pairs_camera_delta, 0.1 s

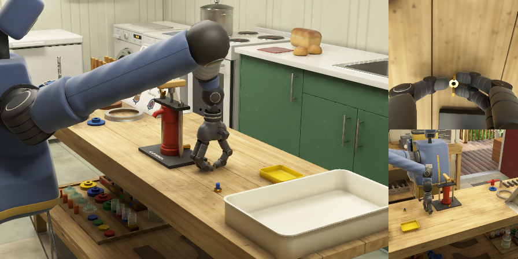R 61 137 2145, -1 96 28, -85 14 -51, 10, tips 0 -20 158, 15 13 160, -15 13 160. Camera 742, 0 -96 -28

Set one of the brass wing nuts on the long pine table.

position x=+0 y=-10 z=-3 rotation rx=+0.0 ry=+0.1 rz=+0.0 grip=+19 thumb thumb_x=+0 thumb_y=-12 thumb_z=+1 index index_x=+0 index_y=+15 index_z=+0 middle middle_x=+0 middle_y=+15 middle_z=+0
